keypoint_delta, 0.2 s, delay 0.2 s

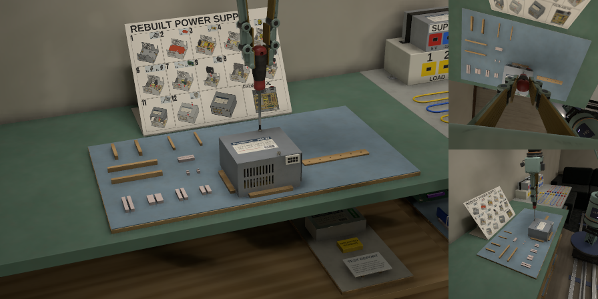R 59 533 1479, 0 100 -4, 93 1 37, 30. Base. Camera 816, -2 46 89, 100 3 0

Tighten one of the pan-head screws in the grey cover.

R506503497502500535487500475
